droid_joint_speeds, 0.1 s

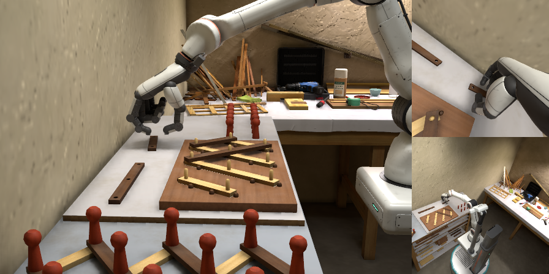R joints 1 20 93 -7 36 -14, 740 14 49, -1 -1 -100, 100 3 -1, 15, tips 25 41 154, 25 92 157, 9 62 105, -14 57 93, -31 55 85. Torso joints 401. Base. Camera 543 1243 363, 5 -97 -25, -100 -5 -1

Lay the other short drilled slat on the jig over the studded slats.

[0.12, 0.19, -0.18, 0.41, 0.04, -0.71, 0.89, 0.000, 0.000, 0.000, 0.000, 0.000, 0.000, 0.000, 0.000, 0.000, 0.000, 0.000, 0.000, 0.000, 0.000, 0.000, 0.000, 0.000, 0.000, 0.00]
